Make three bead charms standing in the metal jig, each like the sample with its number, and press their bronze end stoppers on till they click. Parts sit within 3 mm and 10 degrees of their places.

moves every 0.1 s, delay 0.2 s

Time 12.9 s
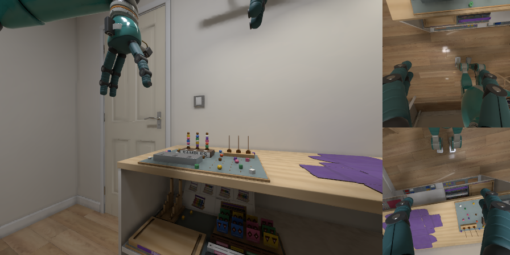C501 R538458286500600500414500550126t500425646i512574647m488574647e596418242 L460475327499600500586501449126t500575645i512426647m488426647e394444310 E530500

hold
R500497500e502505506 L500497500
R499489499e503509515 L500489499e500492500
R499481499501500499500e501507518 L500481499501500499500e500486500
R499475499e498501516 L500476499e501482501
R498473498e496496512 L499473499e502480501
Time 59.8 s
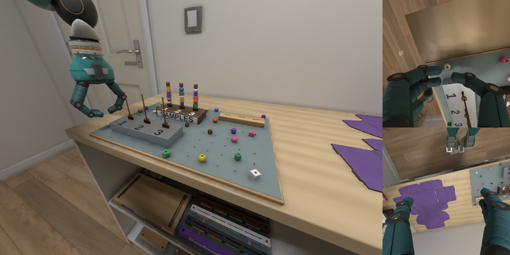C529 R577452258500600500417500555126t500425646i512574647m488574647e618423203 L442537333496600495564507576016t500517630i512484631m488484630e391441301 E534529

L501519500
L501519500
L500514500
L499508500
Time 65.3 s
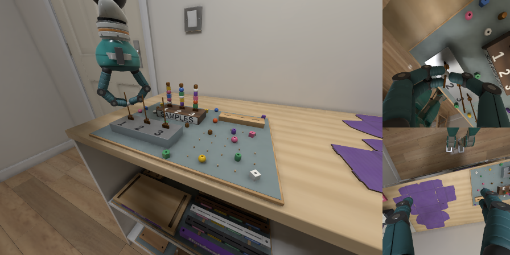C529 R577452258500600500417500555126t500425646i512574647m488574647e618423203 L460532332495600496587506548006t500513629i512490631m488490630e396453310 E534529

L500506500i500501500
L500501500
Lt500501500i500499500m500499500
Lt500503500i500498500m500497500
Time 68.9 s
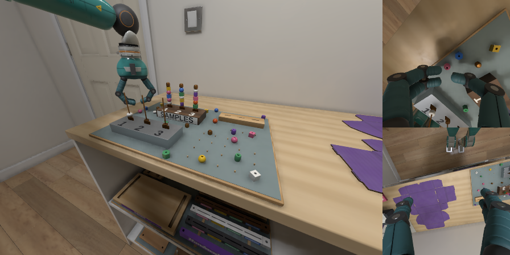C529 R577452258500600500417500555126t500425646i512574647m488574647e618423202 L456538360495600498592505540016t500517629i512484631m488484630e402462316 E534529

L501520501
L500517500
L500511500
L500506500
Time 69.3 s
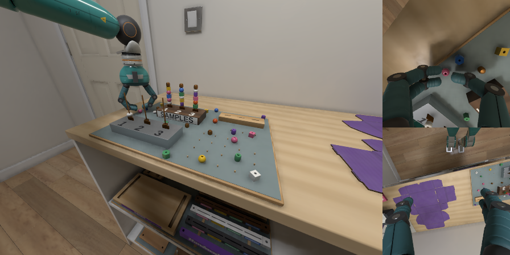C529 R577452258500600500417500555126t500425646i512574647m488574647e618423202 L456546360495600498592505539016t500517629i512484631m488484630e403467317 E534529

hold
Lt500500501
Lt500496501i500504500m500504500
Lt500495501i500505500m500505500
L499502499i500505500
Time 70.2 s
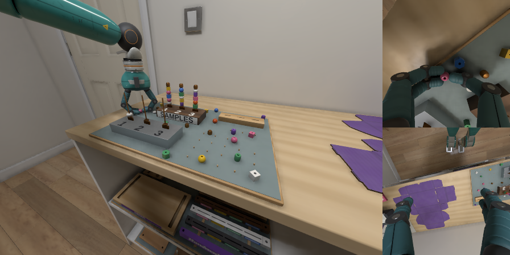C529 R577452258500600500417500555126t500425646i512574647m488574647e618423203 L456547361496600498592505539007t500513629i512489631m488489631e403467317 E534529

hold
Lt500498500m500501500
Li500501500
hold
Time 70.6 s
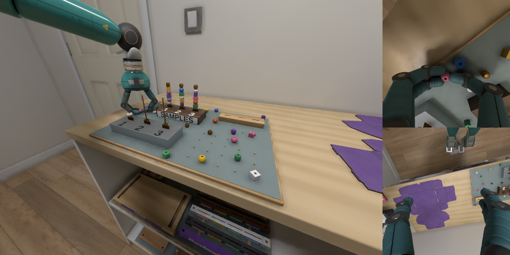C529 R577452258500600500417500555126t500425646i512574647m488574647e618423202 L456547361496600498592505539007t500514628i512490630m488489630e403467317 E534529

L499501499
L499497499
L499492499
L500482497
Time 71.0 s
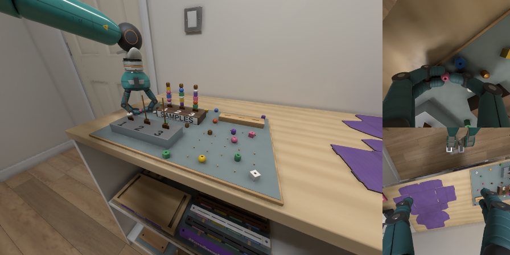C529 R577452258500600500417500555126t500425646i512574647m488574647e618423203 L456547360495600498592505539007t500513629i512490630m488490630e403467317 E534529

L501474491500499500500
L503467481500498500500
L504464470499497500500
L504464465499496500500
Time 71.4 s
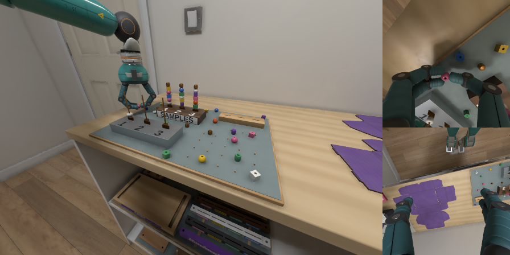C529 R577452258500600500417500555126t500425646i512574647m488574647e618423202 L456538357495600498591505541007t500513629i512490631m488490630e400460315 E534529

L504466462499496500500
L505468462500497500500
L504471465500497500500
L503479474499497500500
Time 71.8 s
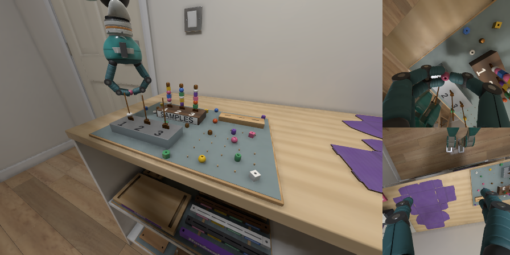C529 R577452258500600500417500555126t500425646i512574647m488574647e618423202 L458523342495600498589505545007t500513629i512490631m488490630e395449308 E534529

L502489483
L501496492
hold
hold
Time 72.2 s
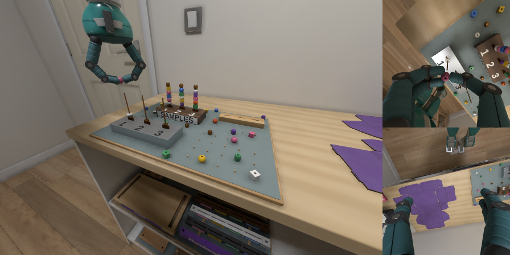C529 R577452258500600500417500555126t500425646i512574647m488574647e618423203 L459515331495600498587505548007t500513629i512490631m488490630e394444305 E534529

L502505502500500498500
L503511503501500496500
L502512502i500501500m500502499
L501510500
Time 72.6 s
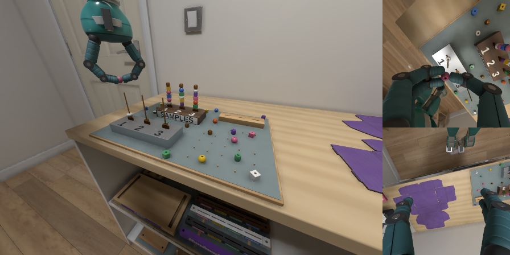C529 R577452258500600500417500555126t500425646i512574647m488574647e618423202 L460517332498600498588503548007t500513629i512490631m488490630e394444305 E534529

L500508500
L500507500
L500506500
L500506500
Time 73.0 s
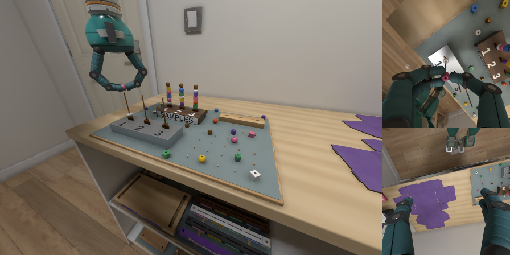C529 R577452258500600500417500555126t500425646i512574647m488574647e618423202 L460521332499600498588502548007t500513629i512490631m488490630e394445306 E534529

L500511500
L500516501
L500519501
L500519501
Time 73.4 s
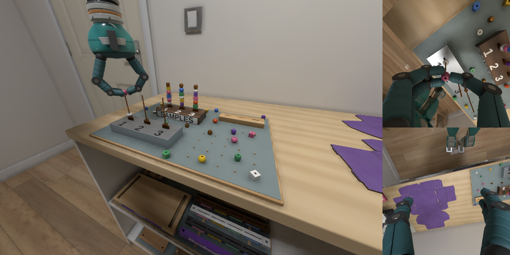C529 R577452258500600500417500555126t500425646i512574647m488574647e618423202 L460525332499600498588502548007t500513629i512490631m488490630e394447307 E534529

L499518500
L499518500
L500512500
L500505501
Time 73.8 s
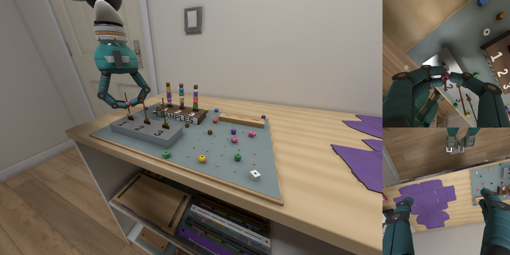C529 R577452258500600500417500555126t500425646i512574647m488574647e618423202 L460533332499600498588502548007t500513629i512490631m488490630e395451309 E534529

L500502500t500499500i500501500m500501500
Lt500501500i500499500m500499500
Lt500502500i500498500m500498500
Lt500504500i500496500m500496500
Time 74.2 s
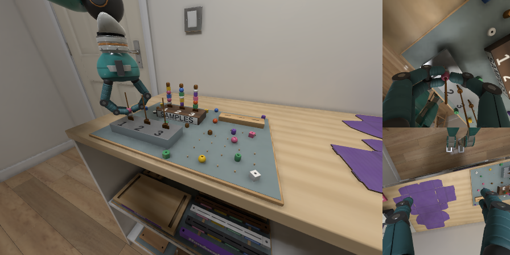C529 R577452258500600500417500555126t500425646i512574647m488574647e618423202 L460536332499600498588502548007t500513629i512490631m488490630e395452309 E534529

hold
Lt500501500i500496500m500497500
Lm500498500
hold
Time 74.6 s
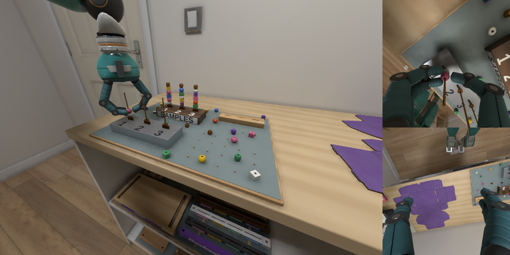C529 R577452258500600500417500555126t500425646i512574647m488574647e618423202 L460536332499600498588502548014t500517629i512486631m488487630e395452309 E534529

Lm500499500
hold
Li500500499
hold
hold
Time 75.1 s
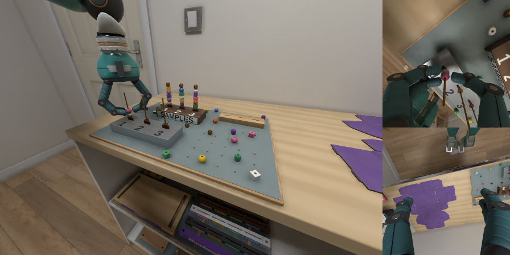C529 R577452258500600500417500555126t500425646i512574647m488574647e618423202 L460536332499600498588502548015t500516629i512484631m488485631e395452309 E534529

L500485500
L500469501
L500456505
L500451511
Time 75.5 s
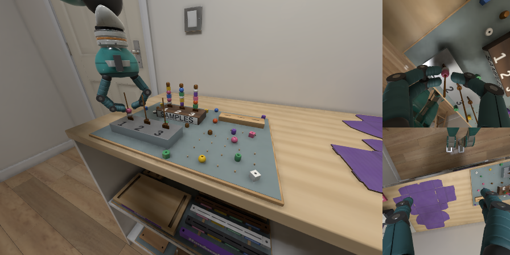C529 R577452258500600500417500555126t500425646i512574647m488574647e618423202 L460529332499600499588501548015t500516629i512484630m488485631e394449307 E534529

L499460525500500501500
L498475540
L498489552499501501500e516520521
L498500557499501501500
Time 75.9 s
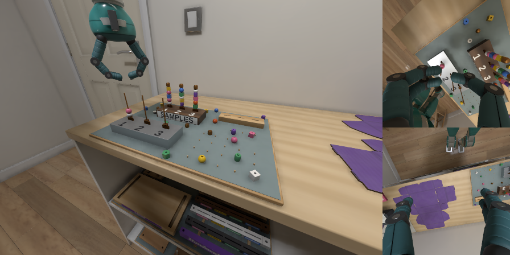C529 R577452258500600500417500555126t500425646i512574647m488574647e618423203 L460512343498600499588502548015t500516629i512484630m488485631e396448308 E534529

L498513551500501502500
L498526541
L499542525500500502500
L499552512
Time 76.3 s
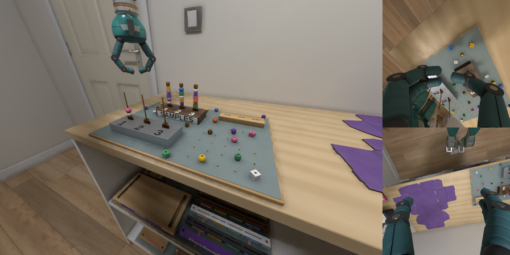C529 R577452258500600500417500555126t500425646i512574647m488574647e618423203 L459516365497600497588504547015t500516629i512484630m488485631e405458318 E534529

L499549504
L499538501
L500521500
hold
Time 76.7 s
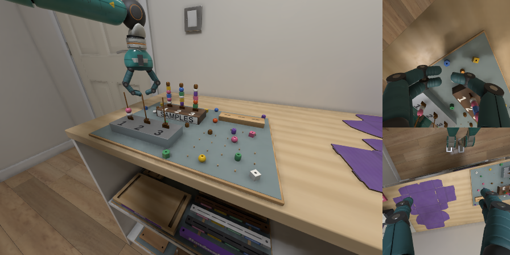C529 R577452258500600500417500555126t500425646i512574647m488574647e618423203 L458536369495600497588506547015t500516629i512484630m488485631e407467320 E534529

hold
hold
L499508500
L499515501
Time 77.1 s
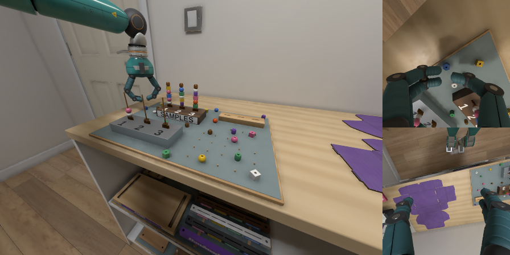C529 R577452258500600500417500555126t500425646i512574647m488574647e618423203 L458538369495600497588505547015t500516629i512484630m488485631e407468320 E534529

L500519500
L500519500
L500515500
L500508500
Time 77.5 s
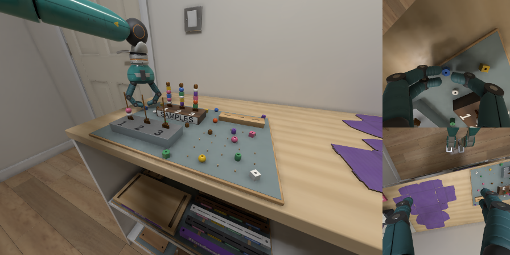C529 R577452258500600500417500555126t500425646i512574647m488574647e618423203 L458545369495600497588505547015t500516629i512484630m488485631e408471320 E534529

L500503500
Lt500501501
hold
Lt500497501i500504500m500504500
Lt500496501m500505500
Li500505500m500505500
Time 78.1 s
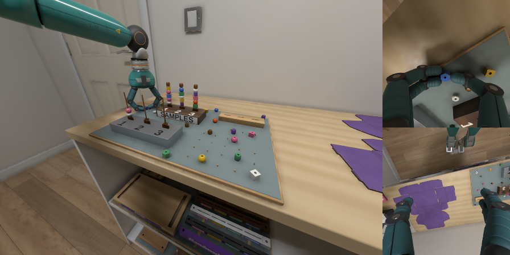C529 R577452258500600500417500555126t500425646i512574647m488574647e618423203 L458547369496600498588505547014t500516628i512484630m488485631e408472321 E534529

Lt500497501i500505500m500505500
Lt500502500i500500501m500505500
Li500499500m500505500
Lt500501500i500501499m500503499
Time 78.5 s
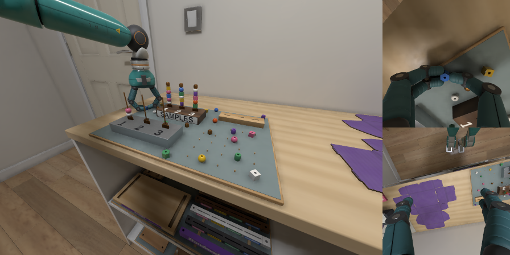C529 R577452258500600500417500555126t500425646i512574647m488574647e618423203 L459547369496600498588505547007t500513629i512489631m488490631e408472321 E534529

Lt500498500i500502499m500501499
hold
hold
hold
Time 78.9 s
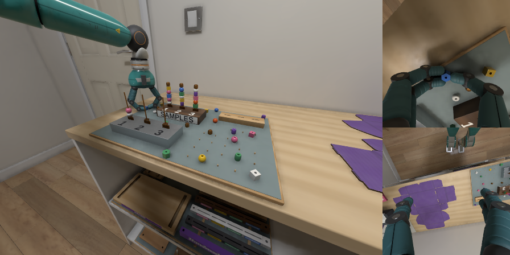C529 R577452258500600500417500555126t500425646i512574647m488574647e618423203 L458547369496600497588505547007t500514629i512489630m488492631e408472321 E534529

L499498500
L499492499
L500481495
L501472488
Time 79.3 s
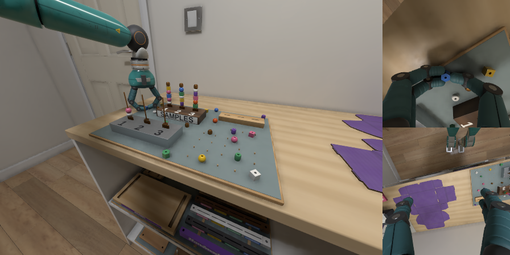C529 R577452258500600500417500555126t500425646i512574647m488574647e618423203 L458546369495600497588505547007t500514629i512489630m488491631e408471320 E534529

L501467475
L501465462
L501466455500499500500
L501467454
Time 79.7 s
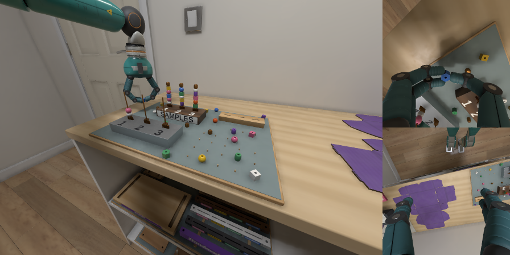C529 R577452258500600500417500555126t500425646i512574647m488574647e618423203 L459534361495600498588505547007t500514629i512489630m488491631e402461316 E534529

L501468453
L501471455
L501479465
L501488476498499500500
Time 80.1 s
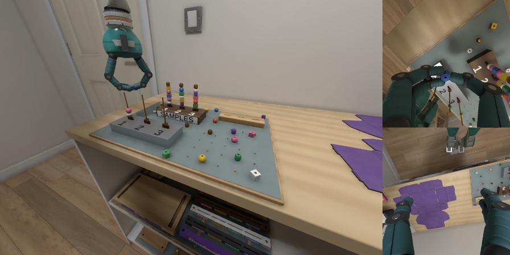C529 R577452258500600500417500555126t500425646i512574647m488574647e618423203 L459520340495600499588505548007t500514629i512489630m488491631e395448308 E534529

L501495488
hold
hold
hold
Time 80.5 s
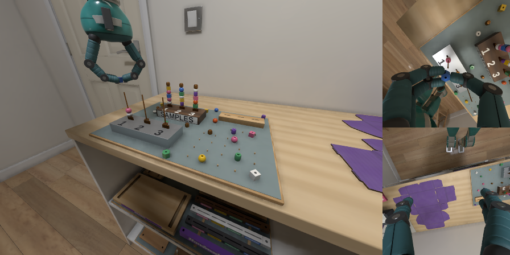C529 R577452258500600500417500555126t500425646i512574647m488574647e618423203 L459515331495600497587505549007t500514629i512489630m488491631e394444305 E534529

L502506501
L503511502
L501512502
L500510501
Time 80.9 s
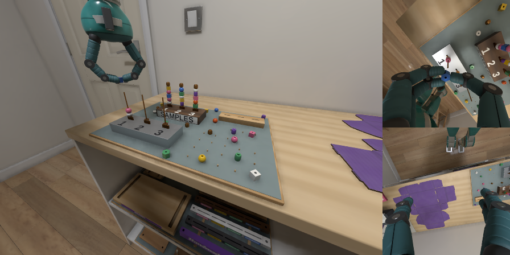C529 R577452258500600500417500555126t500425646i512574647m488574647e618423203 L460517331495600497587506549007t500514629i512489630m488491631e395446307 E534529

L500507500
L500504500
L500502500
hold
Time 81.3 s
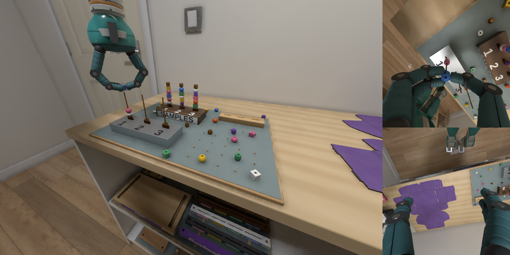C529 R577452258500600500417500555126t500425646i512574647m488574647e618423203 L460520332495600497587506549007t500514629i512489630m488491631e395447307 E534529

hold
L500500500
L499501500
L499502500
L500503500
L500503500
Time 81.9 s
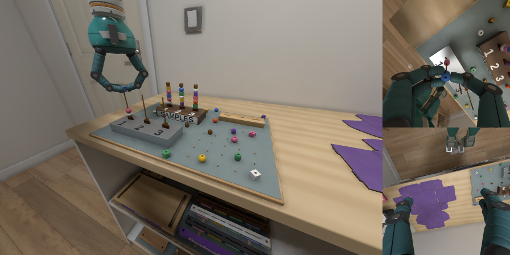C529 R577452258500600500417500555126t500425646i512574647m488574647e618423203 L460521332495600497587506549007t500514629i512489630m488491631e395447307 E534529

L500504500
L500511501501497500500
L500518501501495500500
L499520500500494500500
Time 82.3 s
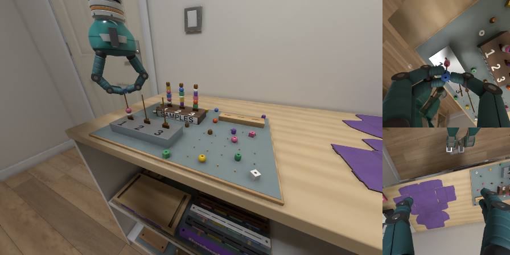C529 R577452258500600500417500555126t500425646i512574647m488574647e618423203 L460523332496600497587505549007t500514629i512489630m488491631e395448308 E534529

L500519500500494500500
L500513500500496500500
L500506500i500501500
Lt500499500i500501500m500501500
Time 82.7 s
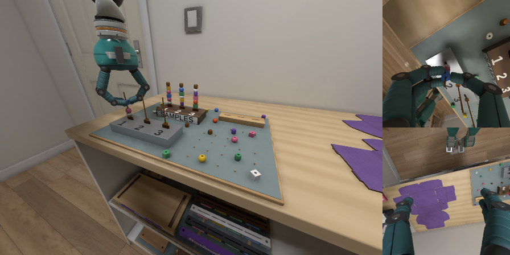C529 R577452258500600500417500555126t500425646i512574647m488574647e618423203 L460531332496600497583505556007t500514629i512489630m488491631e395452309 E534529

Lt500501500i500499500m500499500
Lt500502500i500498500m500498500
Lt500504500i500496500m500496500
hold
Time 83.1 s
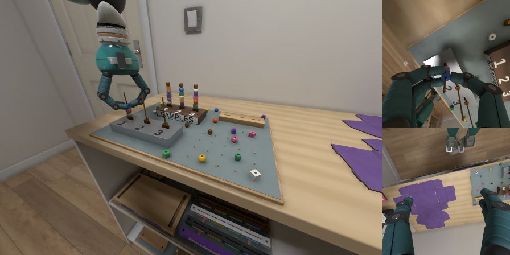C529 R577452258500600500417500555126t500425646i512574647m488574647e618423203 L460532332496600497582505557008t500515630i512489631m488491631e395452309 E534529

Lt500501500m500495500
hold
Lt500499500i500499500
hold
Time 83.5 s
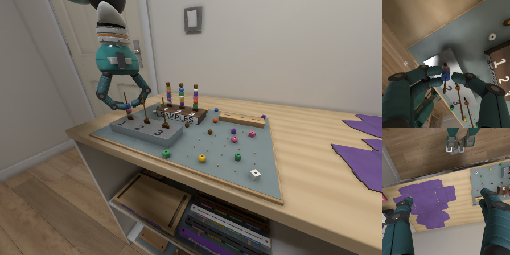C529 R577452258500600500417500555126t500425646i512574647m488574647e618423203 L460532332496600497582505557015t500518629i512485631m488486631e395452309 E534529

hold
hold
L500487500
L501472500
L507461498500498500500
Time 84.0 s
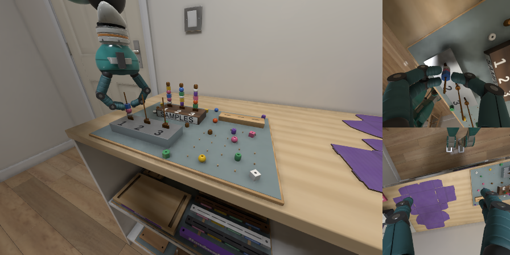C529 R577452258500600500417500555126t500425646i512574647m488574647e618423203 L460530332496600497582505557015t500517629i512485631m488485631e395451309 E534529

L514457496499497500500
L528466493499497500500e514509516
L541480489499496500500
L550492487499496500500
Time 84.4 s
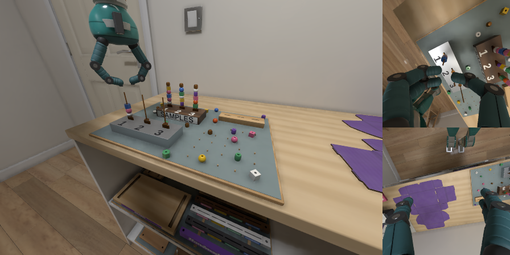C529 R577452258500600500417500555126t500425646i512574647m488574647e618423203 L467513331496600497580505560015t500517629i512485631m488485631e398450311 E534529

L554498486500496500500
L555500485500496500500
L555500484500496500500
L556500484499497500500e560512519
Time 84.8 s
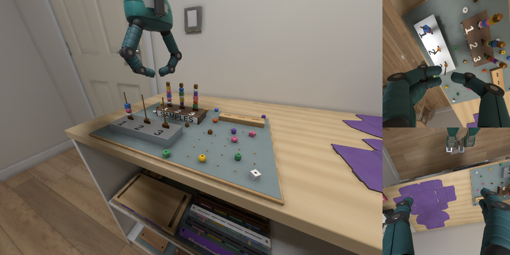C529 R577452258500600500417500555126t500425646i512574647m488574647e618423203 L490511325496600497576505565015t500517629i512485631m488485631e418463326 E534529

L556500485500497500500e558501514
L555501485500496500500e558500508
L552505485500496500500e554499504
L545514488500496499500e543498500
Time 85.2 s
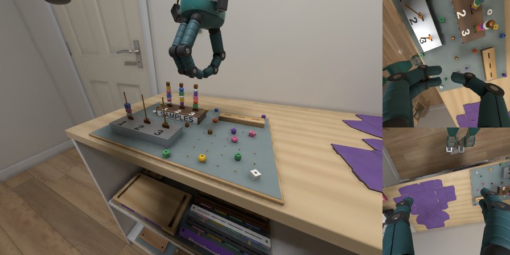C529 R577452258500600500417500555126t500425646i512574647m488574647e618423203 L514511318496600496572506569015t500517629i512485631m488485631e445466333 E534529

L534528491500497499500e532509498
L521540495500497499500e517519498
L508550498
L502545500500499499500
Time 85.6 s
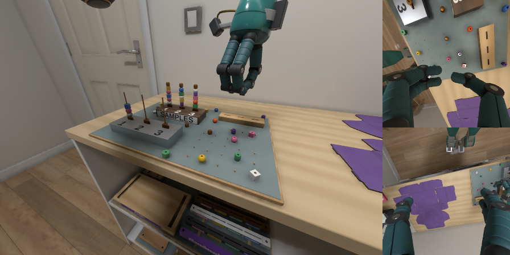C529 R577452258500600500417500555126t500425646i512574647m488574647e618423203 L530523314496600496569506572015t500517629i512485631m488485631e460470332 E534529

L501533500
L500518500
hold
hold
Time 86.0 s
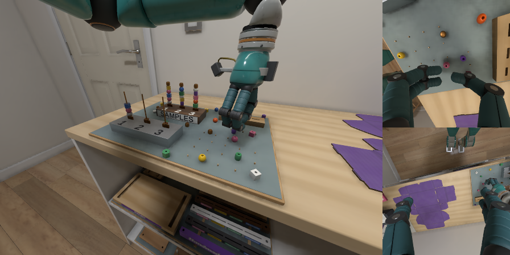C529 R577451258500600500417500555126t500425646i512574647m488574647e618423203 L531537314496600496568505573015t500517629i512485631m488485631e460478332 E534529

L498508500
L497515501
L498519501
L500519500
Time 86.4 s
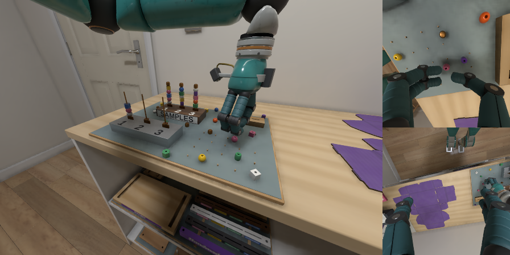C529 R577451258500600500417500555126t500425646i512574647m488574647e618423203 L530540315497600496568505573015t500517629i512485631m488485631e459479331 E534529

L500515500
L500508500
L500503500
hold
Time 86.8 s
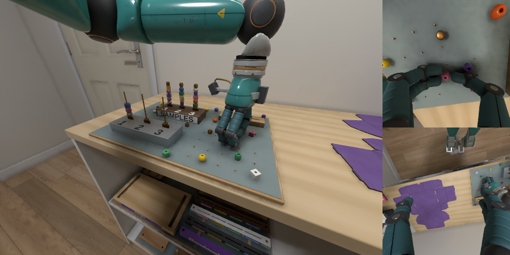C529 R577451258500600500417500555126t500425646i512574647m488574647e618423203 L530547315497600496568505573015t500517629i512485631m488485631e459483331 E534529

Lt500496501i500504500m500504500
Lt500495501i500505500m500505500
Lt500495500i500505500m500505500
Lt500496500i500505500m500505500
Lt500501500i500503500m500501500
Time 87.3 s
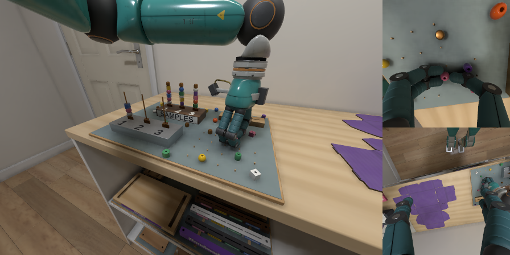C529 R577451258500600500417500555126t500425646i512574647m488574647e618423203 L530547315497600496568505573008t500513630i512488631m488488631e459483331 E534529

Lt500500499i500501499m500501499
hold
Lt500498499i500501499m500502499
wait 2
L500496500
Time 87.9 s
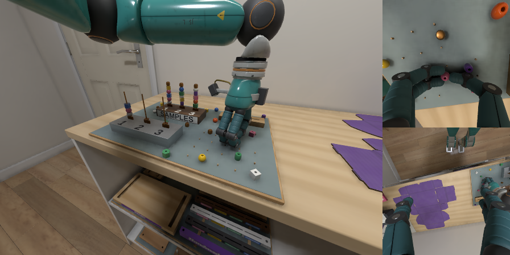C529 R577451258500600500417500555126t500425646i512574647m488574647e618423203 L530547315497600496568505573007t500513629i512490631m488490631e459483331 E534529

L500490500
L500476500
L498464500500501500500
L493458502500503500500
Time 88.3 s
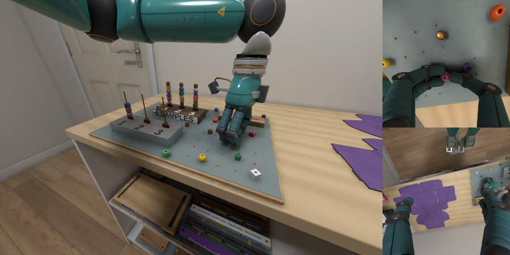C529 R577451258500600500417500555126t500425646i512574647m488574647e618423203 L530544315497600496568505573006t500513629i512490631m488490631e459480331 E534529

L484458504500505500500
L471466508500505500500
L459477511500505501500
L450485513500506501500
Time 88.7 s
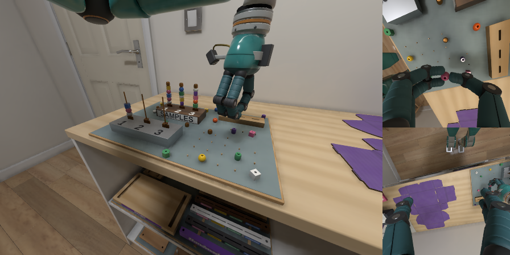C529 R577451258500600500417500555126t500425646i512574647m488574647e618423203 L525526316497600497572505569006t500513629i512490631m488490631e451470333 E534529

L445490514500507500500
L444493514500507500500e441480487
L444493514500506500500
L443492514500506501500
